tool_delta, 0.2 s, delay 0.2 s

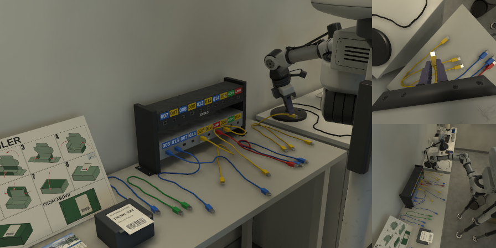R 397 565 1491, 32 94 5, 15 0 -99, 13. Camera 1457, -1 38 93, 100 3 0

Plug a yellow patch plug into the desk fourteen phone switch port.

R469488477524494447487
